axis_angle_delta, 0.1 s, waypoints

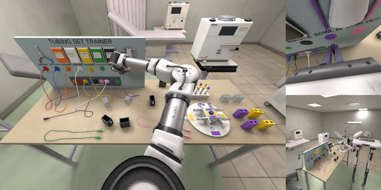R 924 140 206, 67 -1 -74, -1 -100 0, 11. Base. Head 0 45. Camera 251 0 628, 71 0 -71, 0 -100 0

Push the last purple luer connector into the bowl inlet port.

position: 1.2 0.1 0.5; rotation: -0.18 -0.06 0.98 0.2; gripper: 0.0
base: 0.0 0.0 0.0
head: 0.1 0.0
